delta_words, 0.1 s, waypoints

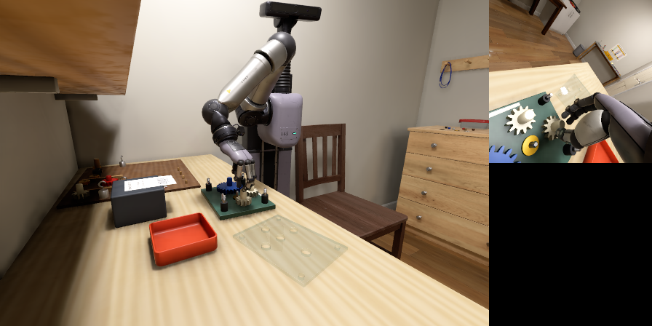R -5 196 536, 0 100 0, 64 0 -77, 15, tips 13 25 104, 21 52 105, 5 53 105, -8 37 47. Base. Camera 1043, 0 25 97, 100 0 0

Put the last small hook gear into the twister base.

R left 30 up 30 away 10 cw 7 open 13t500495500i499507500m500506500r500499504 B499500500
